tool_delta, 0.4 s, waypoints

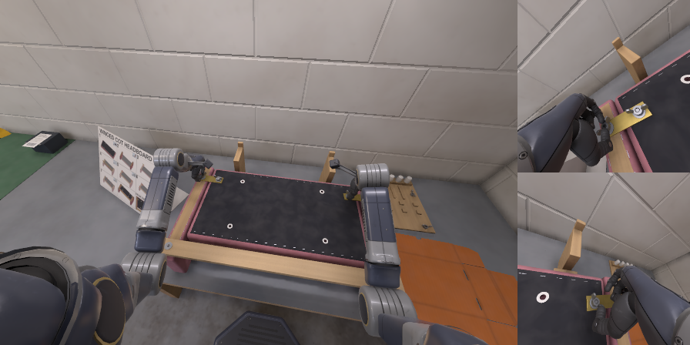R 348 585 423, 0 100 0, 61 0 80, 17, tips 17 24 106, 17 69 108, 6 44 74, -10 40 66, -21 39 60. L -237 607 522, 0 100 1, -10 1 -100, 4, tips 18 -33 106, 19 -59 108, 7 -45 63, -10 -43 56, -22 -42 50. Base. Camera 769, 0 75 67, 100 0 0

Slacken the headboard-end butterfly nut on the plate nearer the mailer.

R500501512500500479494t500503501i500496500m500500501r500500501l500501500 L501501502500500500496t501496498i501505498m500500500r500500500l500500500 B500500500
